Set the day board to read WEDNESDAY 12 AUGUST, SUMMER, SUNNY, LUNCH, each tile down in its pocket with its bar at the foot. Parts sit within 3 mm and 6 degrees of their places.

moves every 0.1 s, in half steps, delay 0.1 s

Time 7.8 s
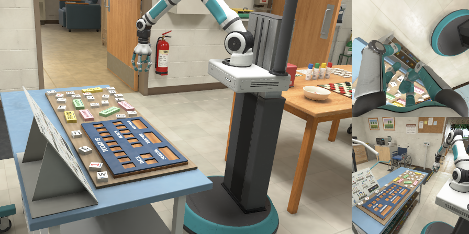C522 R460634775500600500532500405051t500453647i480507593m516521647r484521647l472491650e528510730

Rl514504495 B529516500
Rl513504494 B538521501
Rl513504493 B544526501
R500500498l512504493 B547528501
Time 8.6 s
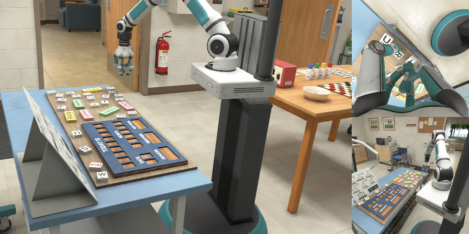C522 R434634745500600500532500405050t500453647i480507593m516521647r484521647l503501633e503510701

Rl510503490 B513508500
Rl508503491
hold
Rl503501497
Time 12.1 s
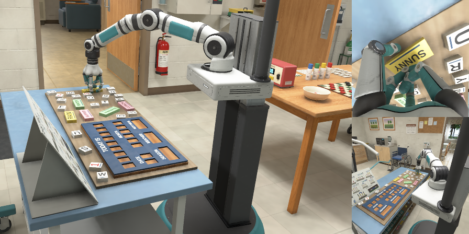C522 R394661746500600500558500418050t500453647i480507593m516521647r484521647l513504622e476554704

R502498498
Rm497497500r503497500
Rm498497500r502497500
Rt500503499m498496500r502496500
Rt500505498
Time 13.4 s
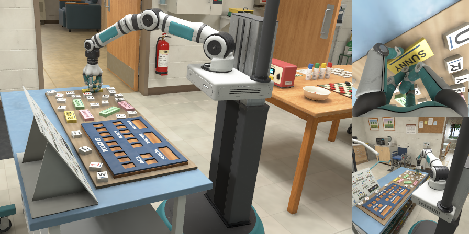C522 R394661746500600500558500418036t500463646i480507593m512517648r488517648l513504622e476554704

R506476496500502500500
R517454477500508500500
R528440454500514502500
R542448430500522502500
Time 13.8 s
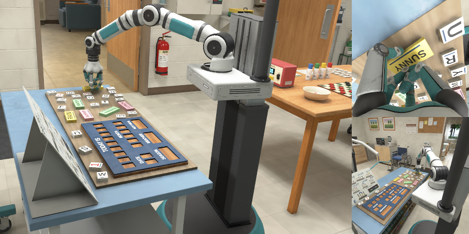C522 R397653742499600500553500415036t500463646i480507593m512516648r488517648l513504622e478543701

R555468409500530500500
R564484396500534500500
R568492390498536502500
R572498388498538502500
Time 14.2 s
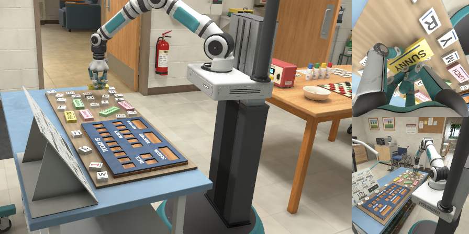C522 R409649721498600500531501405036t500463646i480507593m512516648r488517648l513504622e485523691

R572498388498538500500
R570498388498536500500
R570498388498538500500
R570498388498538500500
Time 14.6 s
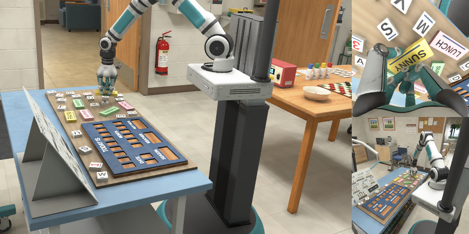C522 R424649697497600500504500400036t500463646i480507593m512516648r488517648l513504622e492511680

R570498388498538500500
R570498390498538500500
R570498390496538502500
R568498390496538502500
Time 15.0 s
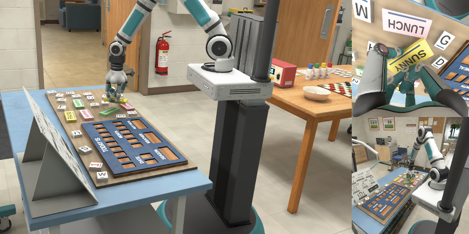C522 R439649673496600500476499403036t500463646i480507593m512516648r488517648l513504622e499503668

R568498388496538500500
R568498388498536500500
R568498390498536500500
R570500390496538500500
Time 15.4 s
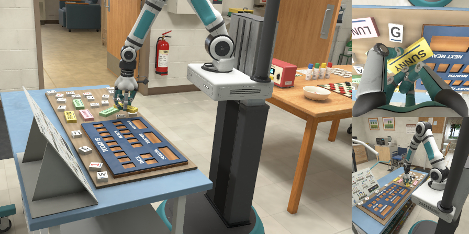C522 R451649652495600501454498411036t500463646i480507593m512516648r488517648l513504622e504499660

R568500390496538502500
R568498390496538502500
R568498390494538500500
R566498392494536500500
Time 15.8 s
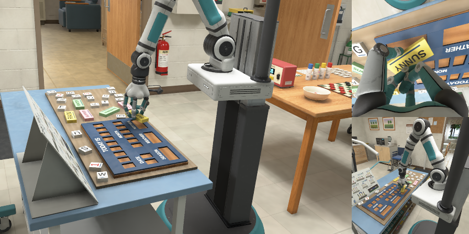C522 R466649628493600501431496428036t500463646i480507593m512516648r488517648l513504622e512496648

R562498396496536500500
R555498409496532500500
R546500423496526500500
R535506444496518500500
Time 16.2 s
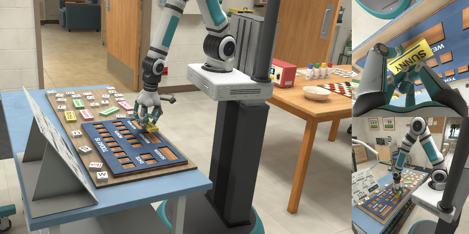C522 R478649607492600500416494447036t500463646i480507593m512516648r488517648l513504622e518496637

R524512461498514500500
R513512479498508498500
R506508492498504498500
R502504498
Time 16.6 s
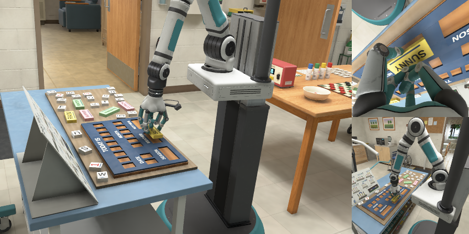C522 R483652599493600500411493454036t500463646i480507593m512516648r488517648l513504622e520498631

hold
hold
hold
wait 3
R500498506
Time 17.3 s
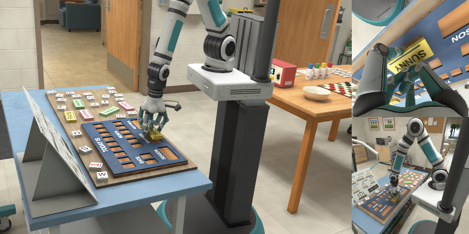C522 R483652599493600499411493455036t500463646i480507593m512516648r488517648l513504622e519498631

hold
hold
hold
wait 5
R500510506500500502500
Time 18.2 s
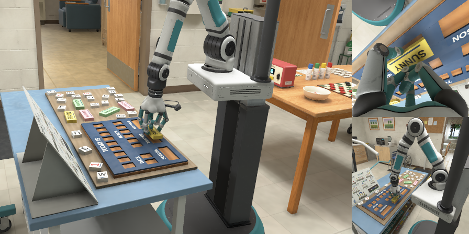C522 R483652599493600499411493455036t500463646i480507593m512516648r488517648l513504622e519498631

R502520508498500504500
R502520506
R502512502
R504506500
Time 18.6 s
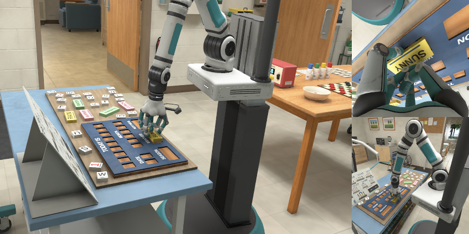C522 R483656600491600499411492455036t500463646i480507593m512516648r488517648l513504622e517500629

R506502500
R502500502500500496500
R498502502501500490500
R498504502501500488500
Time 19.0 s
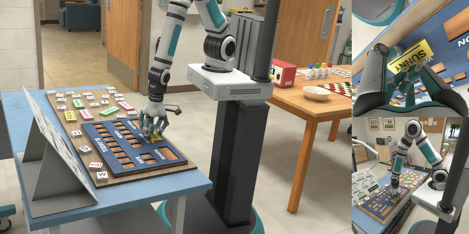C522 R483657600494600499411495455036t500463646i480507593m512517648r488517648l513504622e516501628

R498502500500500492500
R500500502500500496500
Rt500501500m498494497r502498498
Rm498495497
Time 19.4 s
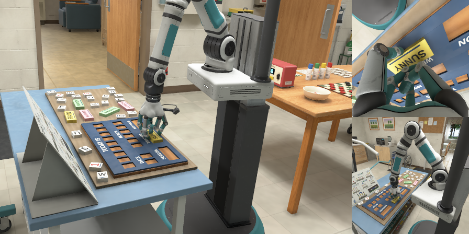C522 R483658600498600499411498455036t500463647i480507593m511516648r488516648l513504622e514502628

Rt500503499m498496498
Rt500505498m499497498r502496497
Rt500508497r502495497
Rt500492499m502503500r497503500
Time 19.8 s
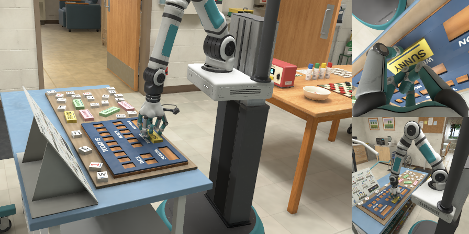C522 R483658600499600500411499455036t500462647i480507593m511516647r489516647l513504622e514502628

Rr497503500
Rt500490500m502503500r497503500
Rt500492500m503503499r497504500
Rt500496501m503503500r498503501
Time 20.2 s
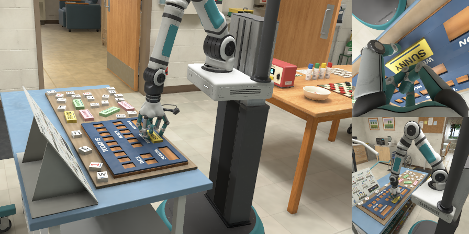C522 R483658600499600500411499455048t500451646i480507593m513519647r486520646l513504622e514502628

Rt500500501m503503500
Rt500503500m501502500
Rm500501500
Rt500506499r500500499
Rt500506499
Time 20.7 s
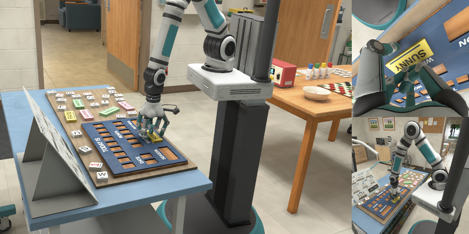C522 R483658600499600500411498455051t500452646i480507593m515522647r485522647l513504622e514502628

Rt500501500
hold
Rt500497500
R500496502t500498500
R500488504
R496478508500504500500
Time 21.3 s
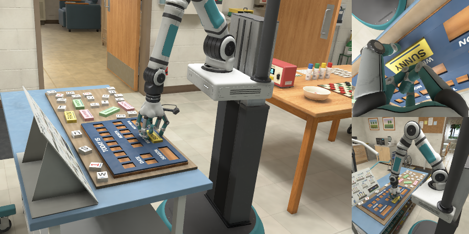C522 R483657600499600500411498455051t500453646i480507593m515522647r485521646l513504622e514502628

R485468523500514500500
R466466542500528500500
R444478567498548498500
R427492586498562498500
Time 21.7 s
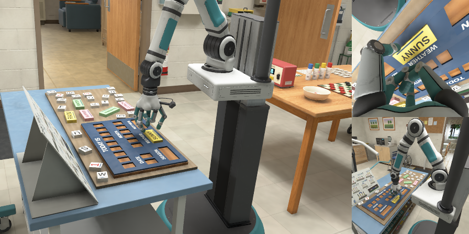C522 R478651606499600500405499469051t500453646i480507593m515522647r485521646l513504622e516498634

R417498597500570500500
R415498599502572500500
R415498599502572500500
R417500601500572500500
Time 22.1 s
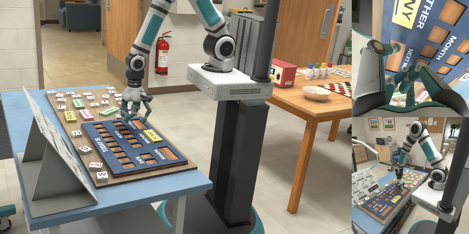C522 R458651628500600499403500526051t500453646i480507593m515522647r485521646l513504622e506500647

R415500601500572500500
R415498599502572500500
R415498599502572502500
R415498599502572502500
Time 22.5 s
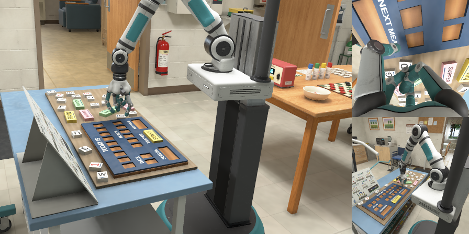C522 R442651647500600499426501567051t500453646i480507593m515522647r485521646l513504622e499503655

R415498599500572500500
R415498599500572500500
R415500599502572500500
R417500599502572500500
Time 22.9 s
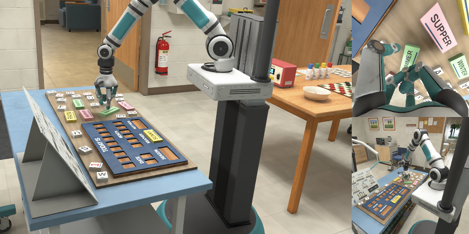C522 R424651668500600499470501596051t500453646i480507593m515522647r485521646l513504622e491510665

R417498599502572502500
R415498599502572502500
R415498597500572500500
R417498597500570500500
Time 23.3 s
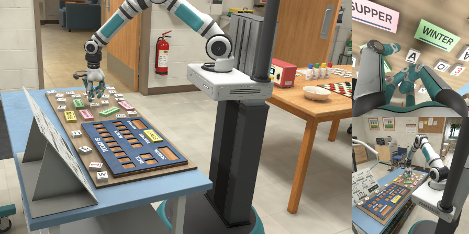C522 R403651691501600499530500595051t500453646i480507593m515522647r485521646l513504622e480524678

R421498594502568502500
R425498588502564502500
R434502576502556502500
R445506563502548502500
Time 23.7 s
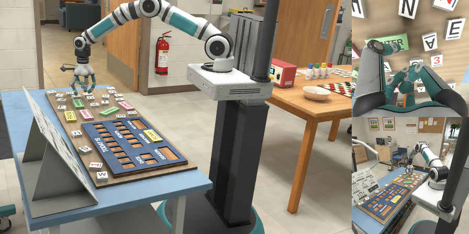C522 R388651709501600499567500575051t500453646i480507593m515522647r485521646l513504622e475536685

R460514546500536502500
R474520529500524502500
R487516517502512502500
R494506506502504502500
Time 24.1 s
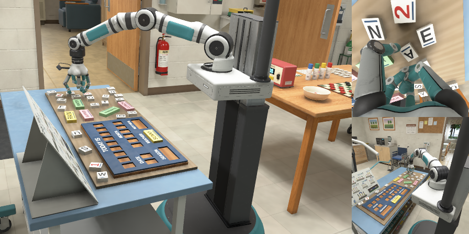C522 R380656718500600500583500556051t500453646i480507593m515522647r485521646l513504622e470554690

R500500500500502500500
hold
hold
hold
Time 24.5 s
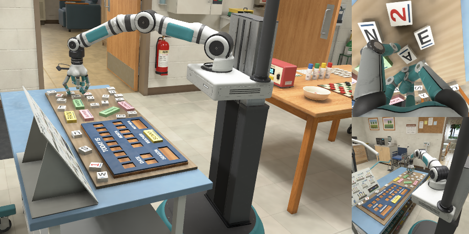C522 R380656718501600500583500555051t500453646i480507593m515522647r485521646l513504622e470555690

hold
hold
hold
R502496496
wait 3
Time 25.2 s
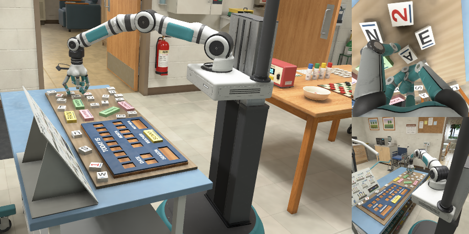C522 R380656718501600500583500556051t500453646i480507593m515522647r485521646l513504622e470555690

R504510498500502502500
R504520498
R504524498500502500500
R502518498
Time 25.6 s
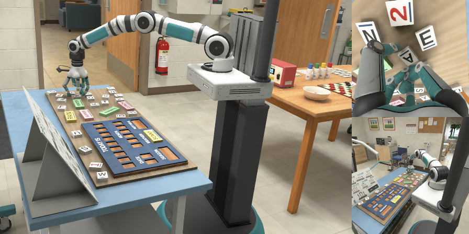C522 R380659717500600500584500554051t500453646i480507593m515522647r485521646l513504622e470556690

R504512498
hold
R502498500
hold
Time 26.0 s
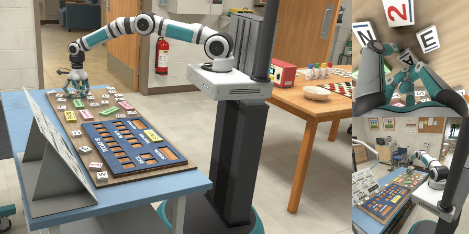C522 R380661717500600500584500554051t500453646i480507593m515522647r485521646l513504622e470557690

hold
hold
Rt500509500m498496500r502496500
hold
Rt500508500
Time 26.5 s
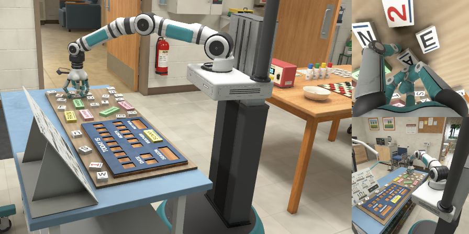C522 R380661717500600500584500554045t500458646i480507593m515520647r486520646l513504622e470558690

Rm497497500r503497500
Rt500503500m497497500r503497500
Rt500505500
Rt500507499m498496500r502496500
Rt500509499m498495500
